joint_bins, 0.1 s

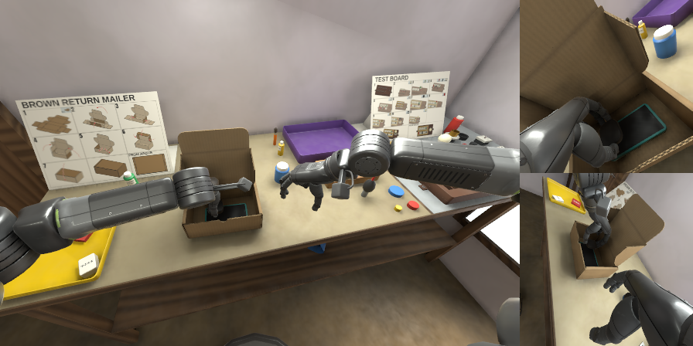R joints 109 70 -110 124 84 -46 11, 422 -214 117, 0 0 -100, 71 70 0, 74, tips 15 2 124, 24 91 126, 6 91 125, -10 40 66, -22 39 59. L joints 82 24 -88 106 42 -83 81, 499 18 57, 0 0 -100, -100 6 0, 41, tips 15 -19 124, 23 -76 125, 6 -76 125, -10 -43 56, -22 -42 51. Torso joints 250. Base. Camera 115 -21 541, 70 -18 -69, -23 -97 2

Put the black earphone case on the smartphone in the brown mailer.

128 128 128 128 128 128 128 198 128 128 128 128 128 128 128 128 128 128 128 128 128 128 128 126 128 127 127 125 130 128 71 128 128 128 128 128 128 128 128 128 128 128 128 128 128 128 128 128 128 128
